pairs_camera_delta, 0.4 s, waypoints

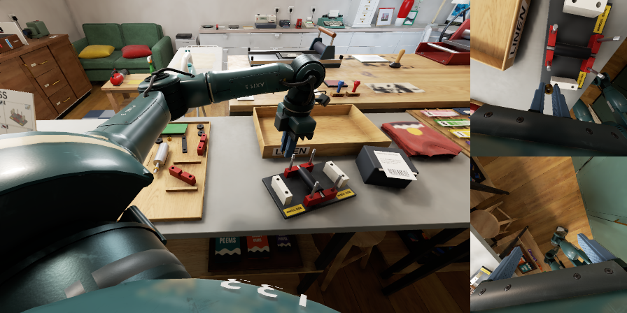R 463 244 79, -1 75 66, -16 65 -74, 110. L 143 -17 548, -2 75 66, 25 64 -72, 15. Base. Head 41 42. Camera 1328, 0 -74 -67

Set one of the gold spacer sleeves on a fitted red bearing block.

R: position x=+0 y=+0 z=+0 rotation rx=+0.0 ry=+0.0 rz=+0.0 | L: position x=+97 y=-23 z=+27 rotation rx=+0.0 ry=-3.1 rz=-3.4 grip=-5 | base forward=+0 left=+0 turn_left=+0.0
